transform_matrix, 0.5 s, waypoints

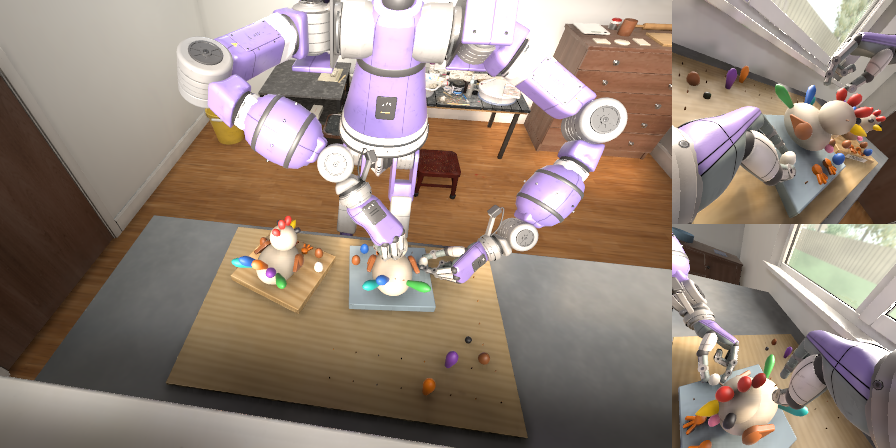R 433 36 166, -7 19 -98, 69 71 9, 10, tips 15 29 125, 15 64 125, 7 44 74, -10 41 66. L 358 138 47, -24 -86 -44, -97 24 7, 9, tips 15 -30 124, 15 -62 125, 6 -45 63, -11 -44 55. Base. Camera 911 -11 728, -69 -10 -72, -14 99 0
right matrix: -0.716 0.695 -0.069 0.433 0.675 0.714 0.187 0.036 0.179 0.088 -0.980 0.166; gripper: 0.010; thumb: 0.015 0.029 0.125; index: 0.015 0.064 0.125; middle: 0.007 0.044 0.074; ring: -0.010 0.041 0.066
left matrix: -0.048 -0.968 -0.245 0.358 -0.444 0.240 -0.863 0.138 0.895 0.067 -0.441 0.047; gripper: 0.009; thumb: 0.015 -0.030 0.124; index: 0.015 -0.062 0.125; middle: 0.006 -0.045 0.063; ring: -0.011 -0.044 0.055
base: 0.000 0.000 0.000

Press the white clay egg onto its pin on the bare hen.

right matrix: -0.709 0.702 -0.069 0.433 0.682 0.707 0.187 0.036 0.180 0.086 -0.980 0.166
left matrix: -0.048 -0.968 -0.245 0.358 -0.444 0.240 -0.863 0.138 0.895 0.067 -0.441 0.048; gripper: 0.015; thumb: 0.015 -0.025 0.125; index: 0.015 -0.068 0.126
